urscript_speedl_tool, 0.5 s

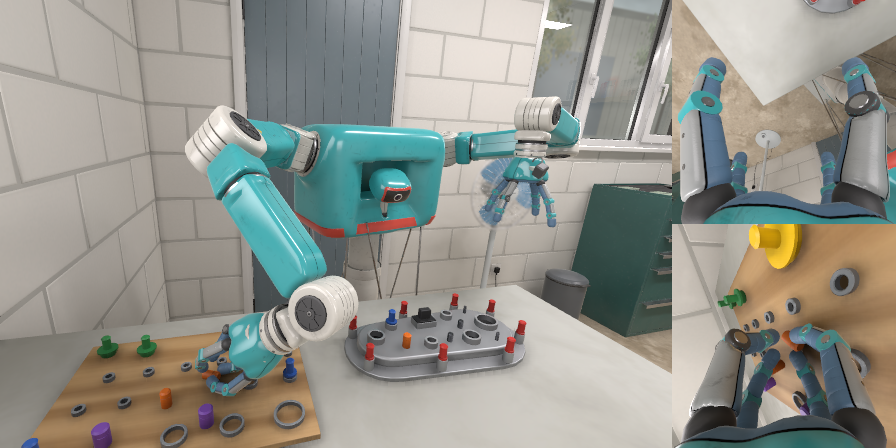R -167 339 399, -75 62 21, 23 55 -80, 19, tips 0 -15 123, 17 0 124, 0 17 124, -15 0 123. L 417 161 705, 0 100 0, -86 0 -50, 126, tips 0 73 123, 73 0 123, 0 -73 123, -73 0 123. Base. Camera 1253, 1 27 96, 100 -4 0

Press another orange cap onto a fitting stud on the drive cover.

speedl(in_tool([-0.027, -0.026, -0.031, 0.00, 0.00, 0.00]), a=5) # right
rq_move(222) # right
set_thumb([0.000, 0.000, 0.000]) # right
set_index([-0.003, 0.000, -0.001]) # right
set_middle([0.000, -0.003, 0.001]) # right
set_ring([0.000, 0.000, 0.000]) # right
speedl(in_tool([0.000, 0.000, 0.000, 0.00, 0.00, 0.00]), a=5) # left
rq_move(0) # left
set_thumb([0.000, 0.000, 0.000]) # left
set_index([0.000, 0.000, 0.000]) # left
set_middle([0.000, 0.000, 0.000]) # left
set_ring([0.000, 0.000, 0.000]) # left
set_base([0.000, 0.000, 0.000])
